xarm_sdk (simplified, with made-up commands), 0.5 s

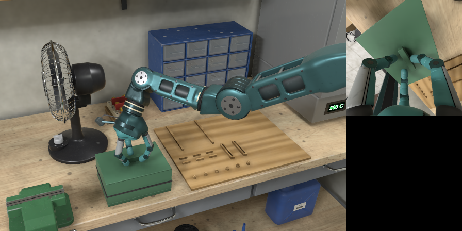R 626 145 115, 1 -4 -100, -6 -100 4, 36, tips 0 -27 153, 22 13 153, -22 13 153. Base. Camera 12 836 833, 48 -70 -53, -82 -57 2
arm.set_servo_cartesian([625.6, 144.7, 114.9, 177.7, -0.7, -3.6])
arm.set_gripper_position(205)
arm.move_thumb(0.0, -27.1, 152.9)
arm.move_index(22.0, 12.7, 152.6)
arm.move_middle(-22.3, 12.9, 152.6)
base.move(0.0, 0.0, 0.0)

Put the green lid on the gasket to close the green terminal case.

arm.set_servo_cartesian([625.4, 144.8, 134.4, 177.7, -0.7, -3.6])
arm.set_gripper_position(198)
arm.move_thumb(0.0, -25.9, 152.7)
arm.move_index(21.5, 13.0, 152.7)
arm.move_middle(-22.5, 13.2, 152.5)
base.move(0.1, 0.0, 0.0)
